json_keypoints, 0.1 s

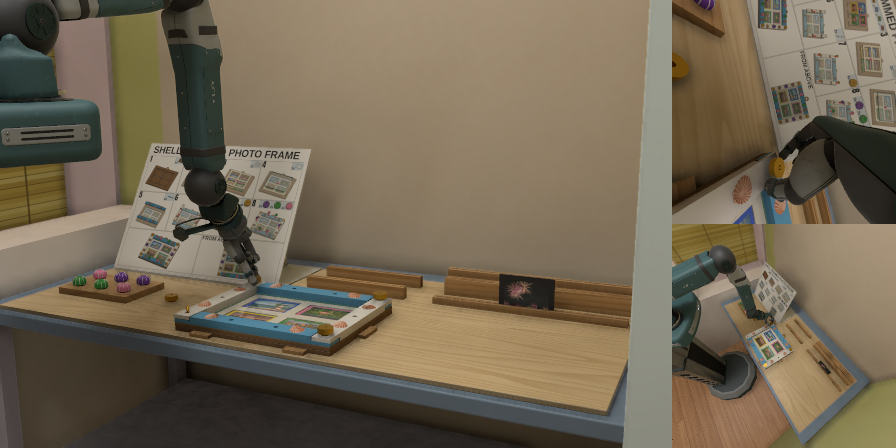R 534 184 854, 29 -28 -92, 63 78 -4, 19, tips 15 23 124, 16 71 125, 6 43 74. Base. Camera -268 -1136 1259, 60 78 -19, 79 -61 -1
{"arm": {"points": [499.3, 217.0, 963.8, 521.6, 168.6, 854.5, 546.1, 199.0, 853.1], "thumb": [14.8, 22.9, 123.9], "index": [15.6, 70.6, 125.2], "middle": [6.1, 43.3, 73.7]}, "base": [0.0, 0.0, 0.000]}

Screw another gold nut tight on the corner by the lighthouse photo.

{"arm": {"points": [499.0, 217.3, 964.0, 522.1, 168.9, 854.9, 546.6, 199.4, 853.5], "thumb": [14.7, 23.0, 123.9], "index": [15.8, 70.9, 125.1], "middle": [5.8, 43.7, 73.7]}}
